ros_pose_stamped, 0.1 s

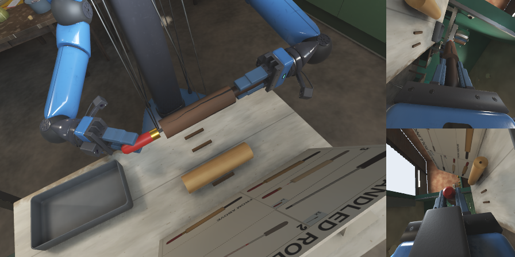R 465 -249 127, 75 66 3, 2 3 -100, 25. L 492 26 134, -8 -100 -2, 19 -4 98, 26. Base. Camera 779 -218 541, -53 19 -83, 53 84 -14
right_pose: {position: {x: 0.4652, y: -0.2489, z: 0.1275}, orientation: {x: -0.631, y: 0.290, z: -0.291, w: 0.658}}
right_gripper: {position: 0.0252}
left_pose: {position: {x: 0.4922, y: 0.0263, z: 0.1344}, orientation: {x: 0.713, y: 0.042, z: -0.094, w: 0.693}}
left_gripper: {position: 0.0257}
base: {forward: 0.0000, left: 0.0000, turn_left: 0.000}

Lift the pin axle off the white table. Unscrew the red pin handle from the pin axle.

right_pose: {position: {x: 0.4644, y: -0.2552, z: 0.1267}, orientation: {x: -0.632, y: 0.290, z: -0.291, w: 0.657}}
right_gripper: {position: 0.0000}
left_pose: {position: {x: 0.4917, y: 0.0262, z: 0.1361}, orientation: {x: 0.707, y: 0.041, z: -0.095, w: 0.700}}
left_gripper: {position: 0.0000}
base: {forward: 0.0000, left: 0.0000, turn_left: 0.001}
